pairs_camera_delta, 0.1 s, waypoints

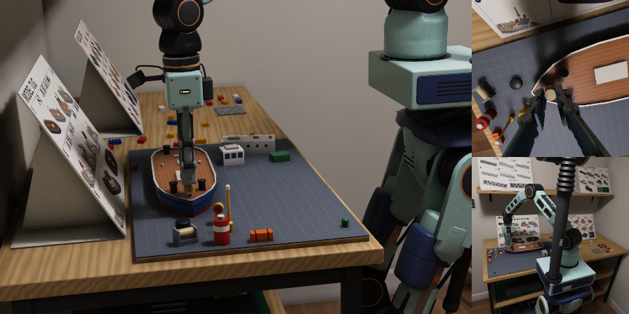R -85 24 1398, 4 96 28, -15 -27 95, 18. Base. Camera 1321, -4 -96 -28

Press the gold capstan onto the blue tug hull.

position x=+0 y=+5 z=+1 rotation rx=+0.0 ry=+0.6 rz=+0.2 grip=-18 | base forward=+0 left=-1 turn_left=+0.0
